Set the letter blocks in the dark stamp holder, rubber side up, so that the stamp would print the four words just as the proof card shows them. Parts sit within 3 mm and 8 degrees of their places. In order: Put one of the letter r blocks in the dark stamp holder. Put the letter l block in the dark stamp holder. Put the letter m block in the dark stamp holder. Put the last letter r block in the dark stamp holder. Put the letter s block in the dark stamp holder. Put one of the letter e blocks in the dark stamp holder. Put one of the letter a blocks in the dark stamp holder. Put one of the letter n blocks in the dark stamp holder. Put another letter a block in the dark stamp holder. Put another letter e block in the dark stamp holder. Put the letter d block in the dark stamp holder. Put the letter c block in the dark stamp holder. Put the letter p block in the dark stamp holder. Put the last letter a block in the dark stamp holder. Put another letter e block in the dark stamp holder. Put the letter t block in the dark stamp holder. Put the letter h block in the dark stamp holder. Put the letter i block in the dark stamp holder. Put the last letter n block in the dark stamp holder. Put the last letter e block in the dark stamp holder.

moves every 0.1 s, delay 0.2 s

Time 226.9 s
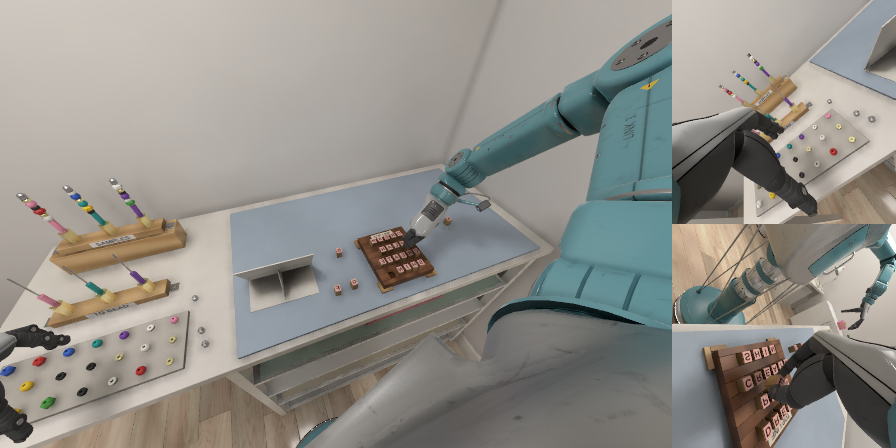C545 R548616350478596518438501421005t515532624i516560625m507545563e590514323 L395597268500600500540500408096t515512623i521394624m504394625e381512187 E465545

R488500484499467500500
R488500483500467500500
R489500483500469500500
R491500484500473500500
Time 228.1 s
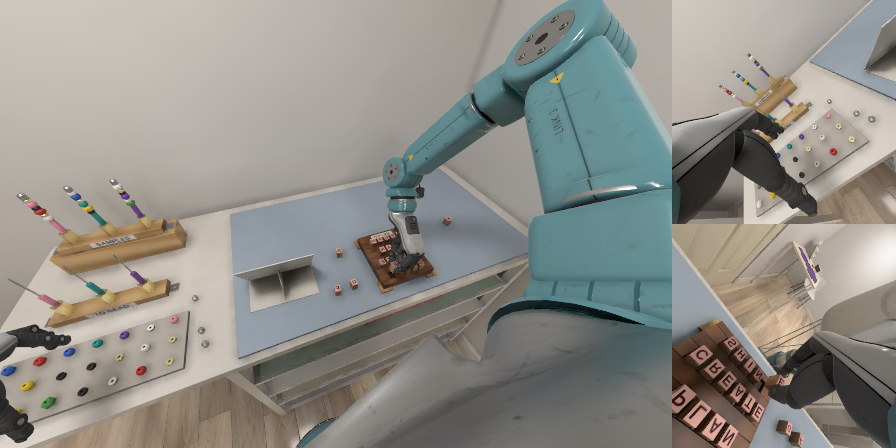C545 R537618333474596491535500406005t515532624i516560625m507545563e568514333 L395597268500600500540500408096t515512623i521394624m504394625e381512187 E465545

hold
R500503499
R500507499500500499500
R500509499
R500509499
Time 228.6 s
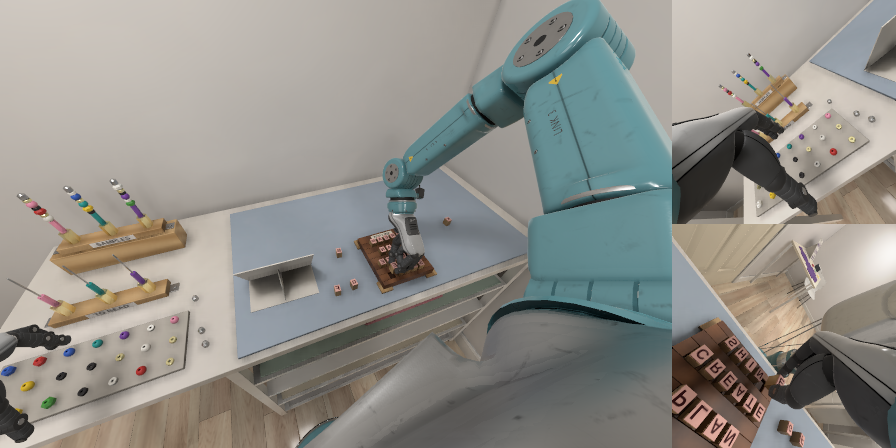C545 R537619333474596491535500406005t515532624i516560625m507545563e568514333 L395597269500600500540500408096t515512623i521394624m504394625e381512187 E465545

R500508500
R500508500
R500507500
R500506500
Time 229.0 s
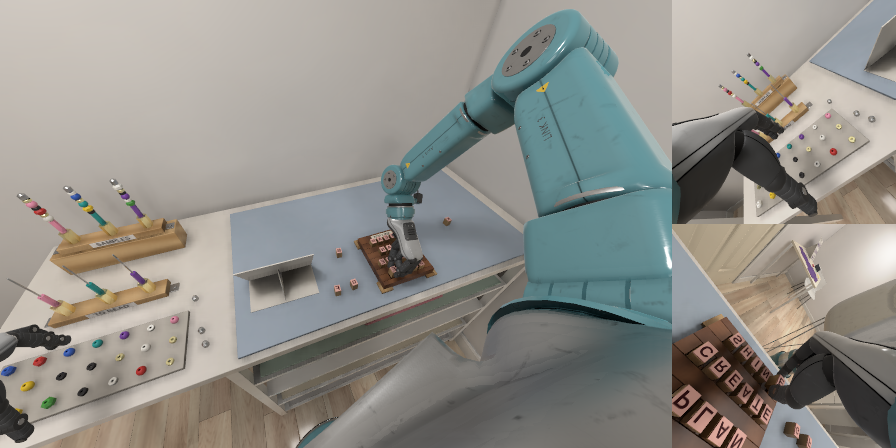C545 R537623333475596491535500406005t515532624i516560625m507545563e567517335 L395597269500600500540500408096t515512623i521394624m504394625e381512187 E465545

R500504500
hold
hold
hold
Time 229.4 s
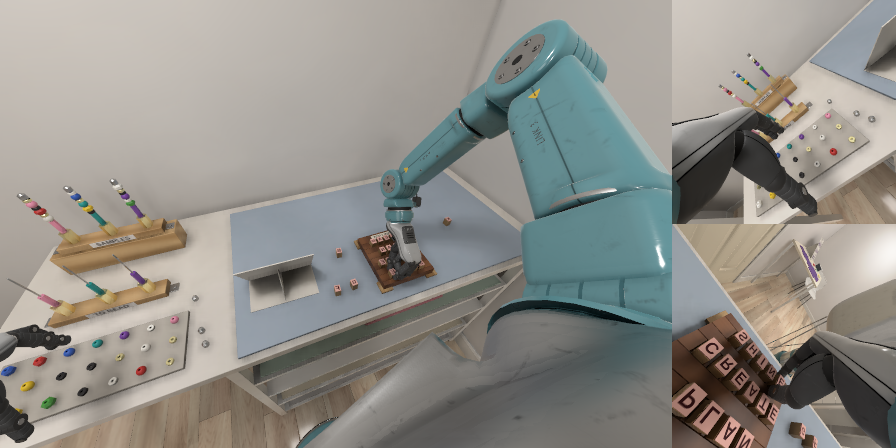C545 R537625333475596491535500406005t515532624i516560625m507545563e566519335 L395597269500600500540500408096t515512623i521394624m504394625e381512187 E465545

Rt501508498i501493498
Rt501500500i500499500
Rt500499500i500501500
Rt500498500i500501500
Rt500498500i500502500
Rt500498500i500502500
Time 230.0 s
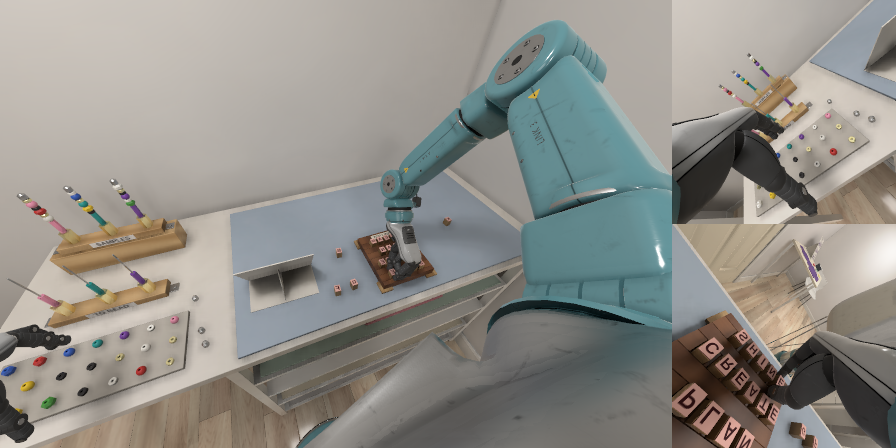C545 R537625333475596491535500406007t516531624i515561626m507545563e566519335 L395597269500600500540500408096t515512623i521394624m504394625e381512187 E465545

hold
Ri500502500m500500502
Ri500502500m500499507
Rm500499505
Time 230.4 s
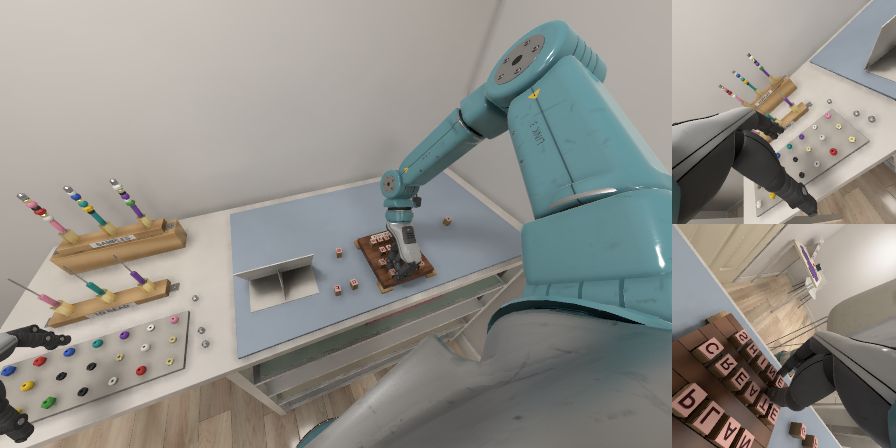C545 R537625333475596491535500406011t515528624i515563625m507545563e566519335 L395597269500600500540500408096t515512623i521394624m504394625e381512187 E465545

R500496500m499498505
R500488500m499498504
R500480502500504499500
R500475507500509499500m500500502
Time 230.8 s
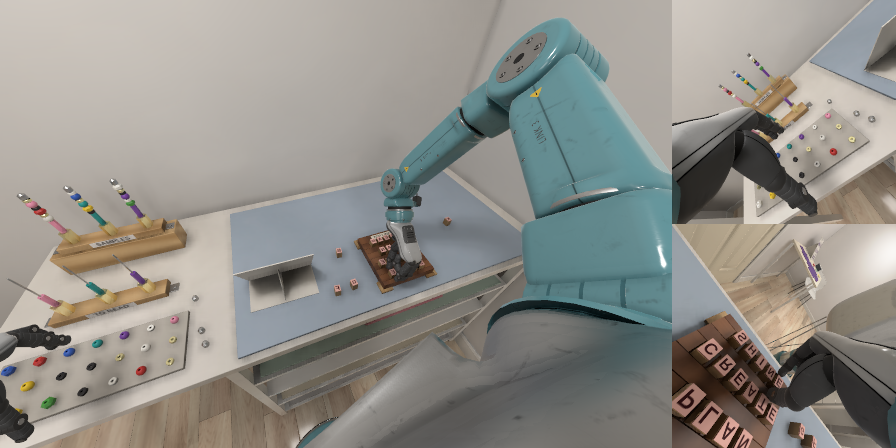C545 R537624333475596491535500406011t515528624i516565625m506543569e566518335 L395597268500600500540500408096t515512623i521394624m504394625e381512187 E465545

R501474513500517498500m500501502
R502476520500526496500
R502480526500534495500
R502485530500539495500m500501501
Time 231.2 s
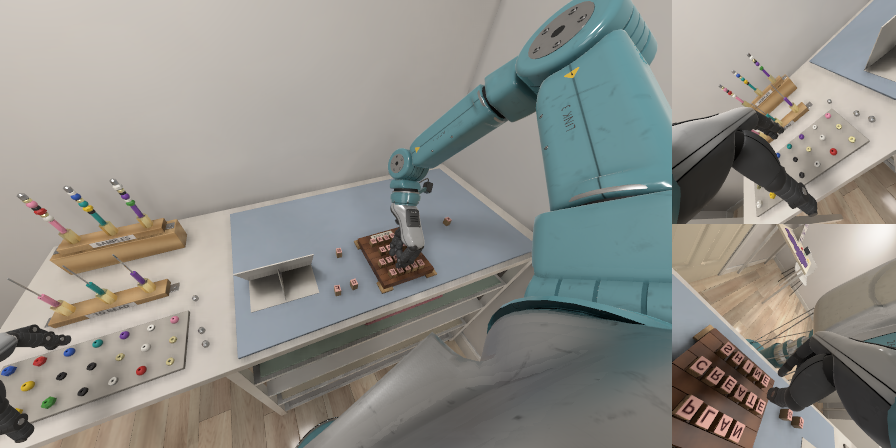C545 R538613337476597496516500401011t515528624i516566626m506542572e571512332 L395597269500600500540500408096t515512623i521394624m504394625e381512187 E465545

R501487532499542494500m500501501
R501487533498542494500m500501501
R502487534497542495500
R502488534497542496500
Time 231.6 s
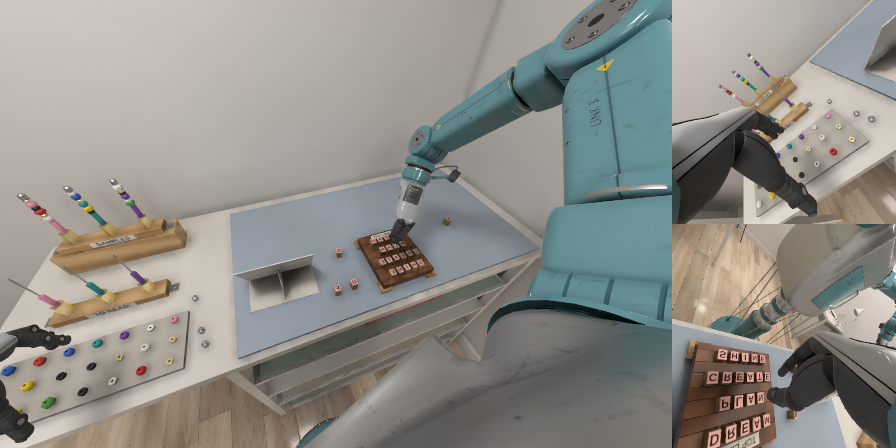C545 R539607351486599506458500409011t515528624i516566626m506543574e577510329 L395597269500600500540500408096t515512623i521394624m504394625e381512187 E465545

R502488534496542496500e501495497
R502488534495542497500e498493497
R502488533496540498500
R502489530496537498500
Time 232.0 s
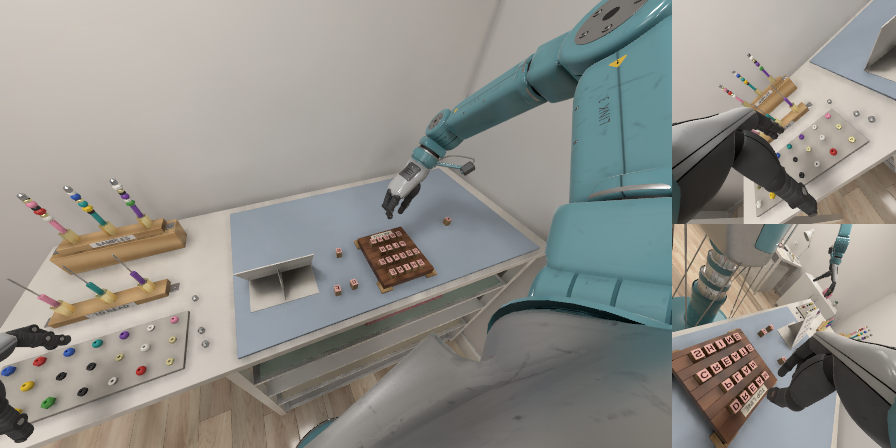C545 R540601366497600506412500453011t515528624i516566626m506543574e579508327 L395597268500600500540500408096t515512623i521394624m504394625e381512187 E465545

R502491524496530499500
R502494518498522500500
R501496510499513500500
hold
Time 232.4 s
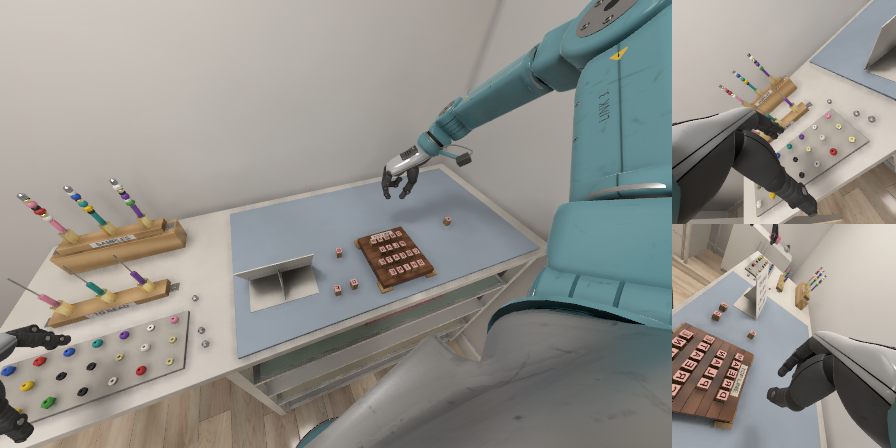C545 R541597377500600500400500501011t515528624i516566626m506543574e578506326 L395597268500600500540500408096t515512623i521394624m504394625e381512187 E465545

R500500501500501500500
hold
hold
hold
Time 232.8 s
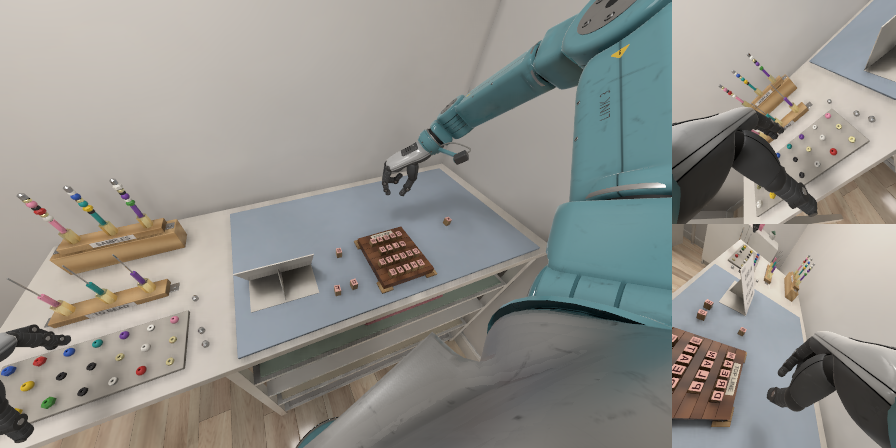C545 R541596379500600499400500510011t515528624i516566626m506543574e577505326 L395597268500600500540500408096t515512623i521394624m504394625e381512187 E465545

hold
hold
hold
hold
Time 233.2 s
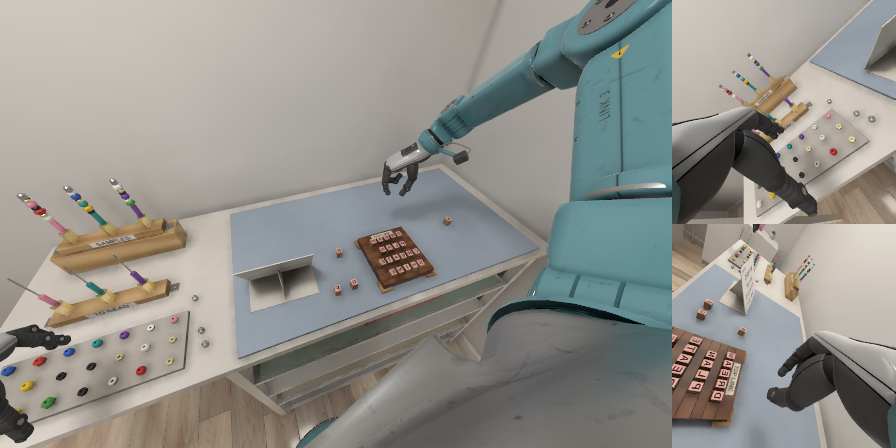C545 R541596379500600499400500509011t515528624i516566626m506543574e577505326 L395597268500600500540500408096t515512623i521394624m504394625e381512187 E465545

hold
hold
hold
hold
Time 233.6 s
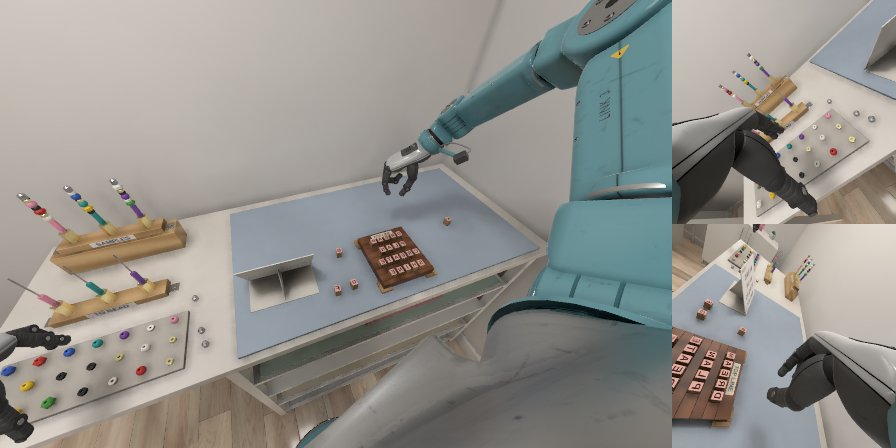C545 R541596379500600499400500509011t515528624i516566626m506543574e577505326 L395597268500600500540500408096t515512623i521394624m504394625e381512187 E465545

done
